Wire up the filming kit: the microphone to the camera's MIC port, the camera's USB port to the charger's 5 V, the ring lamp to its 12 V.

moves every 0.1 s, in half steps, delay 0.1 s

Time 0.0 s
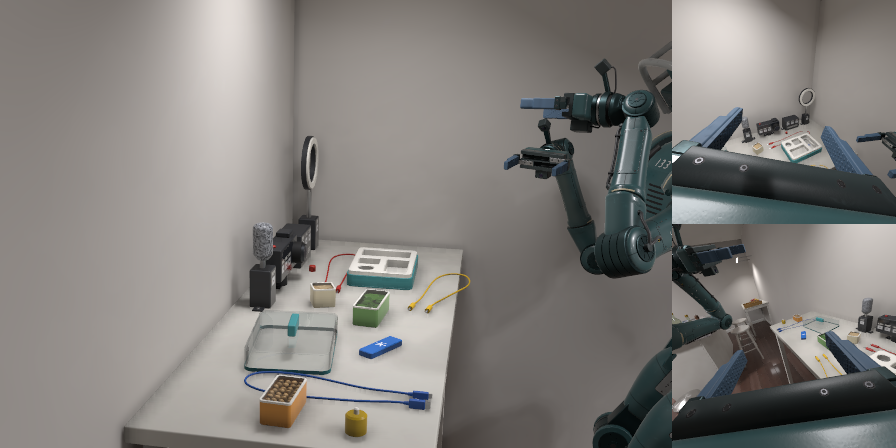C515 R619602754447507416415499553110e679666794 L604557691419506559558525577110e632613614

hold
B502502500
B508506501
B517511502
B526517503
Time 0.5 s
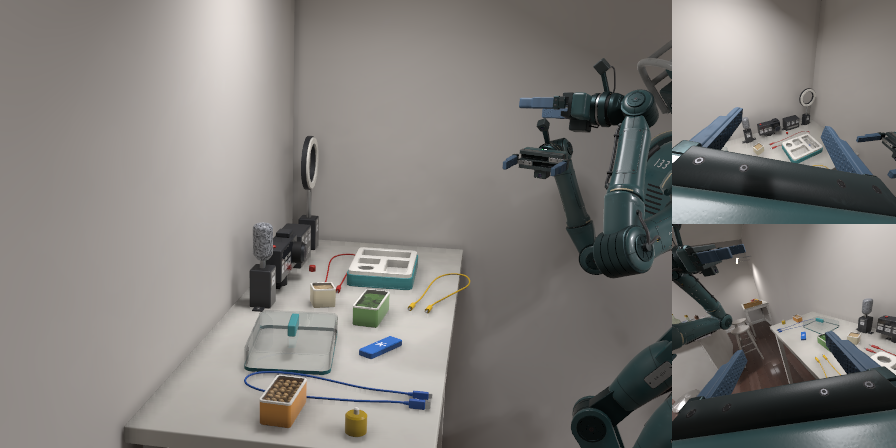C515 R617602753447507416415498553110e677666793 L602557690419506559558525577110e631613613

B534523504
B541528505
B546532506
B550535506
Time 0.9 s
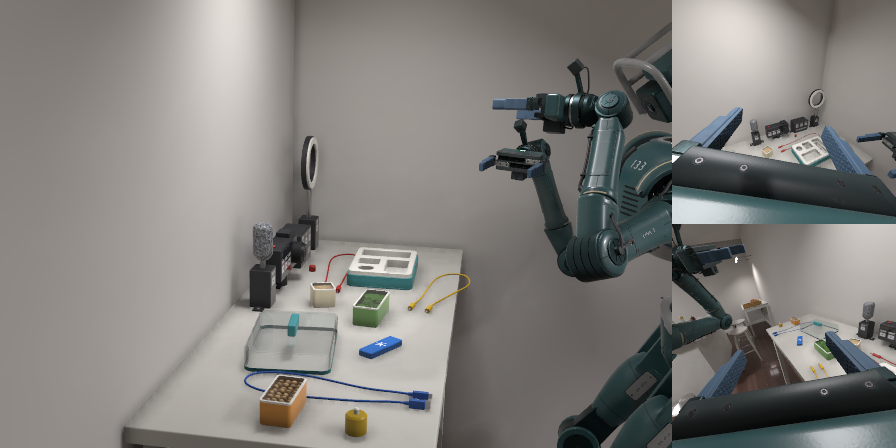C515 R600602746448507415415499552110e662666787 L585557682418506557557525578110e617613607

B552537506
B554537507
B554537507
B553536507
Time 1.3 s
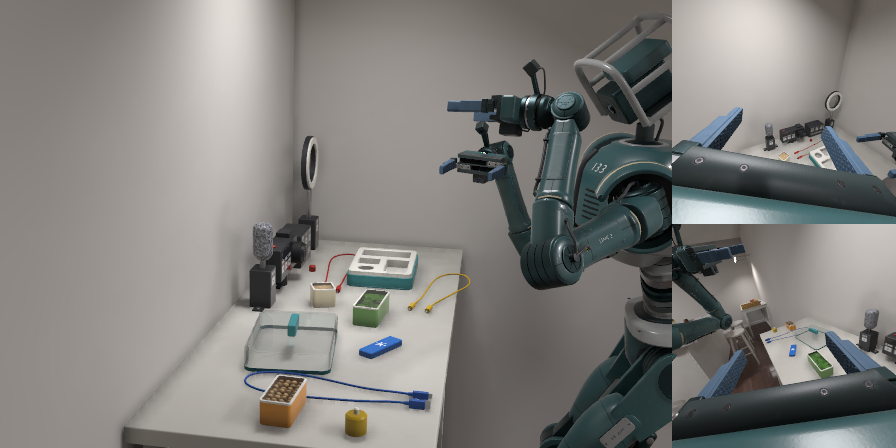C515 R578602735449507414414499551110e636666777 L564557671417506556556525579110e594613595

B550535506
B546532505
B540528505
B533523504
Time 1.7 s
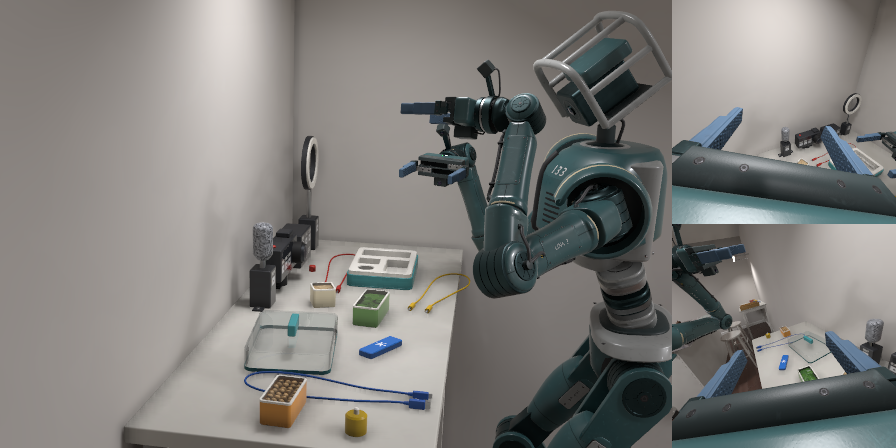C515 R550602722451508413413499549110e611666766 L538558658416506555554525580110e573613584

B526518503
B518512502
B510506501
hold
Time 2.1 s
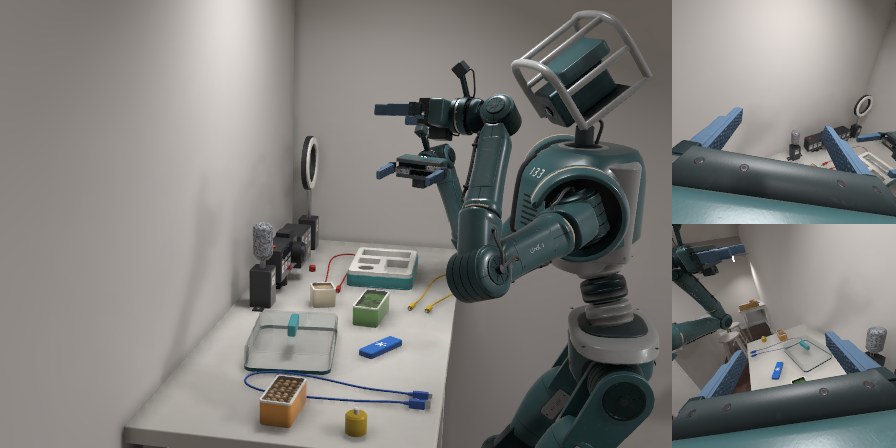C515 R540602717452508413412499548110e597666760 L528558652416506554554525581110e561613577

hold
hold
hold
hold
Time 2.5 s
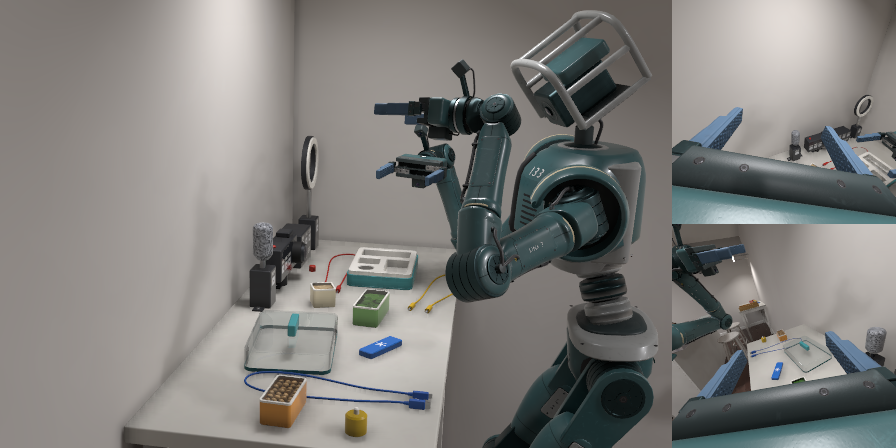C515 R539602717452507413412499548110e596666760 L528557652416506554554525581110e560613577

hold
R494498502502502503500
R486496504504506509500
R476492507507510514500
R468490509509514521500e497494514
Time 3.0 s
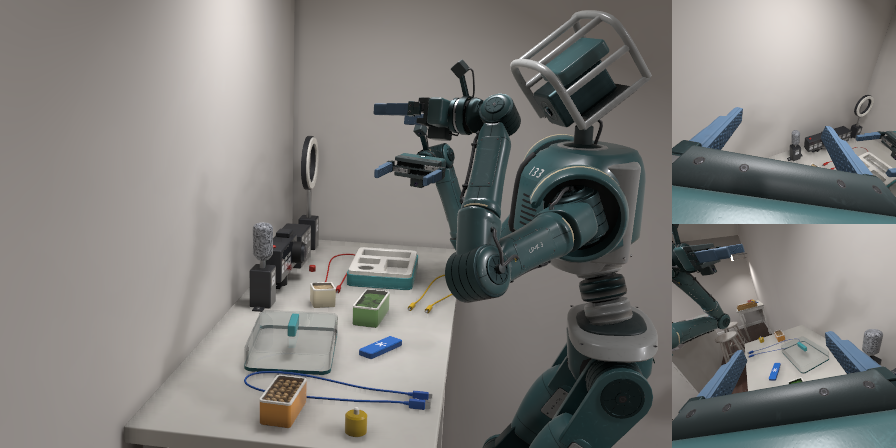C515 R538602717450507414413495550110e596666760 L527557652416506554554525581110e560613577

R459488515513518527500e497492521
R453484519519522533500e496492522
R446480524523526538500e493488522
R439474528527530544500e492486524
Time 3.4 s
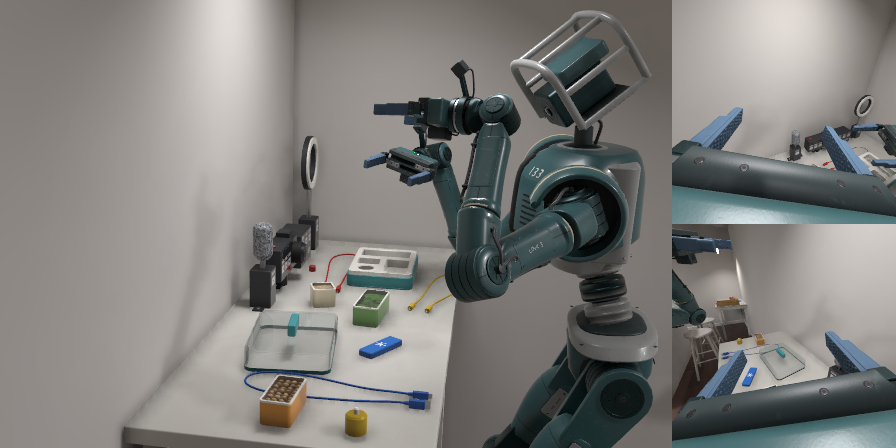C515 R531600719441505420421479557110e595664763 L527557652416506554554525581110e560613577

R437470532534532552500e493486526
R437464539542536556500e491482530
R438460544550540561500e492480532
R443452548558544565500e492478534
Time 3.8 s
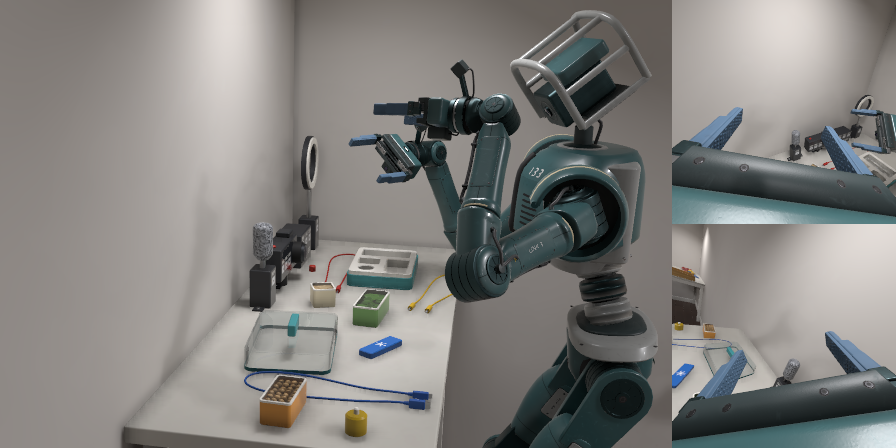C515 R518594725424499435447442562110e593661769 L527557652416506554554525581110e560613577

R450444548567546568500e493476536
R461438545576550572500e493474536
R470432542583552574500
R483428533590554577500
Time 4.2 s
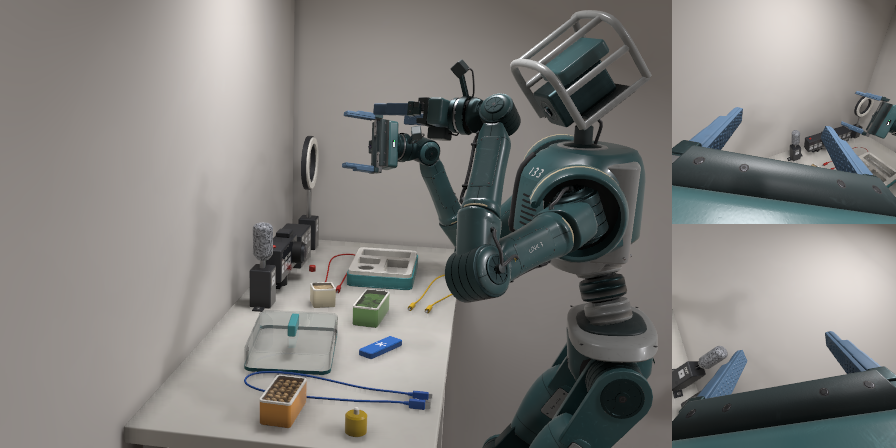C515 R506582736410480460509404528110e591656777 L527557652416506554554525581110e560613577

R496426519598556579500
R509428503604558580500
R524428486608560587500
R541432463607556592500
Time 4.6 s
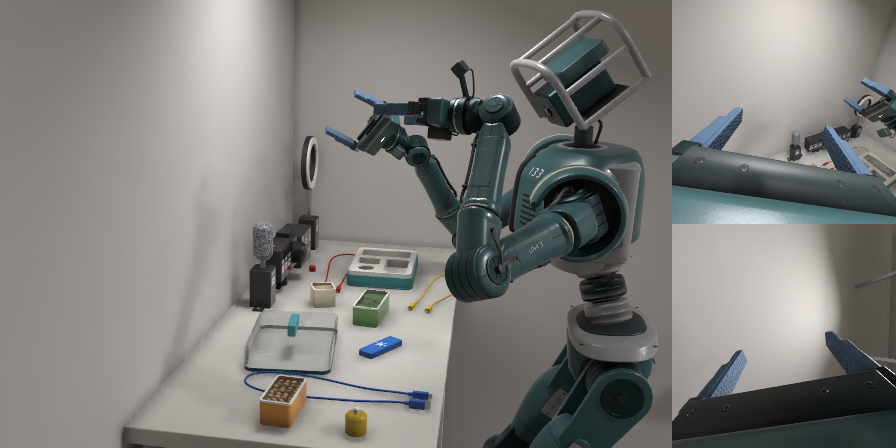C515 R504567741417453471555432451110e591649785 L527557652416506554554525581110e560613577

R553446443601550594500
R560466431596544594500
R562492423596540594500
R557520419598536593500
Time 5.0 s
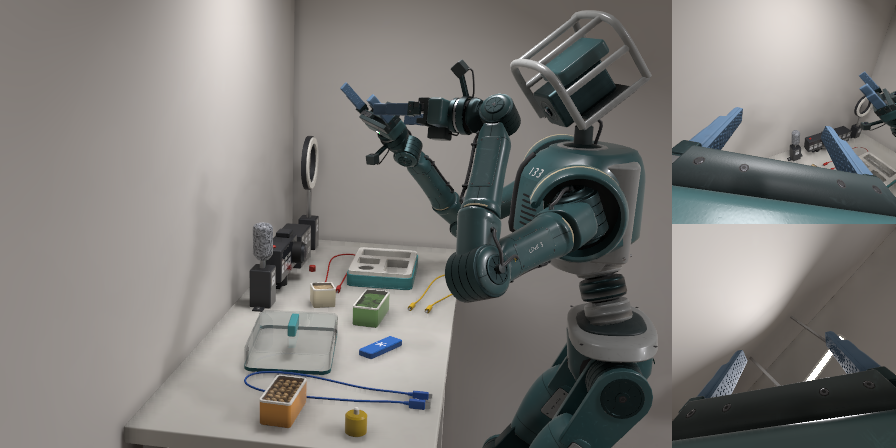C515 R514556730444432453543525413110e590642791 L527557652416506554554525581110e560613577

R548552420599532591500
R538580427597526589500
R525604440597518585500
R513622458596512580500e499470517
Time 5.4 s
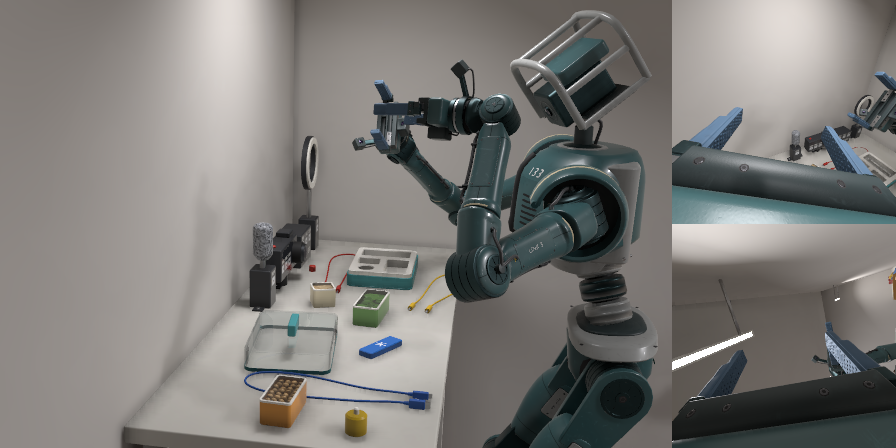C515 R524563715468446422493583445110e589636796 L527557652416506554554525581110e560613577

R501634480594506572500e501474516
R494638502591500565500e501474516
R489636524589496558500e502472518
R484632544584492550500e504474517
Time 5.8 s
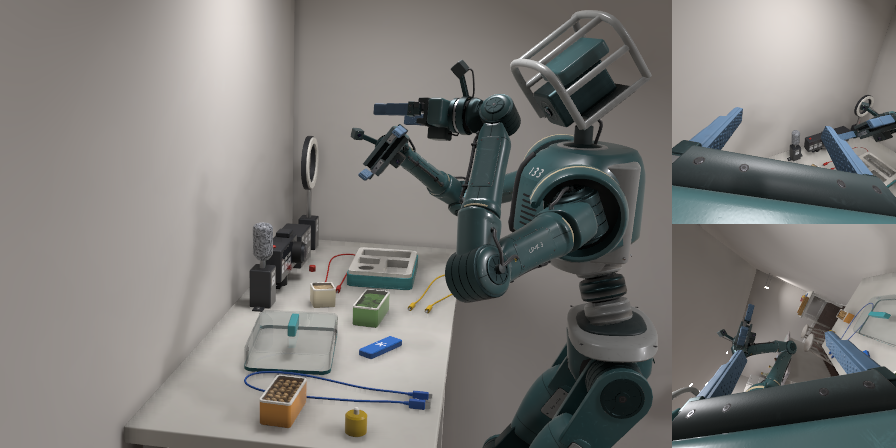C515 R526592709480501402437576514110e590630799 L527557652416506554554525581110e560613577

R484620559580490541500e504476514
R485608572574488532500e503478512
R487594578569486524500e502478511
R489580582563488518500e504484509
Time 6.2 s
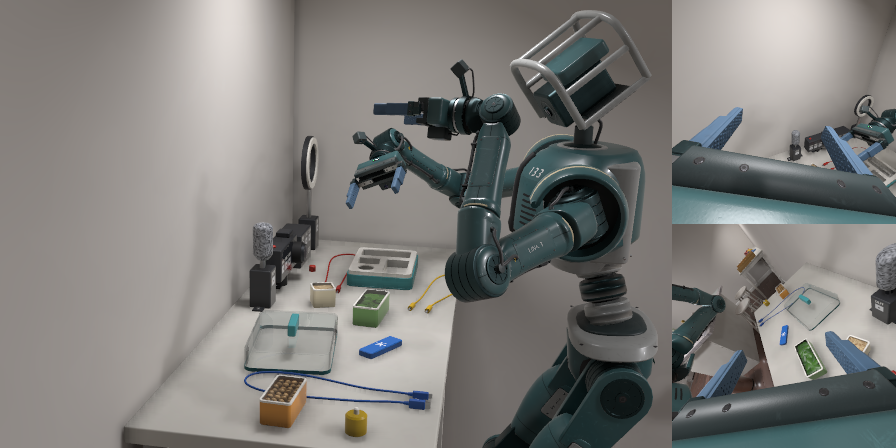C515 R523618720479549415416535541110e591625802 L527557652416506554554525581110e560613577

R494564578555488514500e503484508
R497552572546490508500e503486508
R497538564539490505500e502486506
R499530553533492502500e499490503
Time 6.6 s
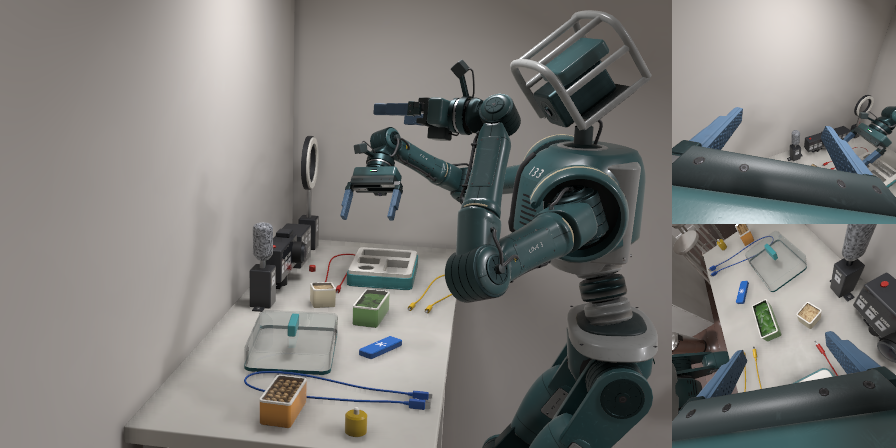C515 R521632737479576439410509542110e592622804 L527557652416506554554525581110e560613577

R500520540524494501500
R502514528516496499500
R500506514507498500500
R501502504503500501500
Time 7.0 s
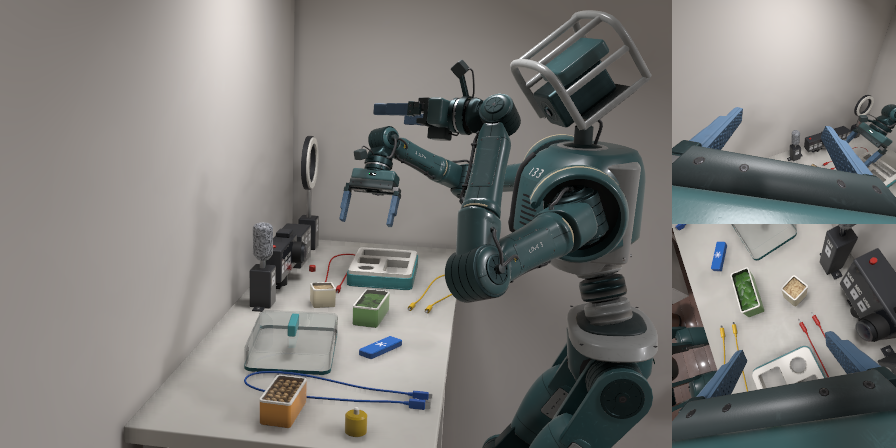C515 R521637746481586453408501538110e592620805 L527557652416506554554525581110e560613577

hold
R500500500
hold
R496504501500498500460 L498506501499500498460
